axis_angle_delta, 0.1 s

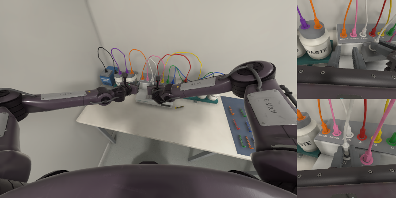R 668 -34 153, 90 12 -42, 13 -99 0, 14. L 642 86 193, 84 -34 -42, -37 -93 0, 26. Base. Head 0 52. Camera 132 1 674, 61 0 -79, 0 -100 0

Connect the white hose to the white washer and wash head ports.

right position: 0.0 0.0 -0.8; rotation: 0.10 0.93 0.37 0.8; gripper: 0.8
left position: 0.0 0.0 0.1; rotation: 0.85 -0.51 0.13 0.1
base: 0.0 0.0 0.0
